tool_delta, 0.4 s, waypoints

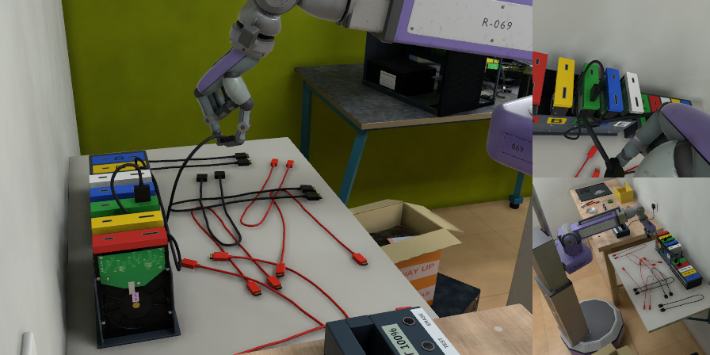R -48 344 863, 23 97 -13, -91 26 33, 0, tips 14 34 121, 15 66 123, 7 32 70, -8 29 65, -17 31 57. Base. Camera 604, 1 43 90, 100 -2 0

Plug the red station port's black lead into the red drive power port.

R591535484493537449499t505531484i506466487m500500501r500500499l501500501 B500500500
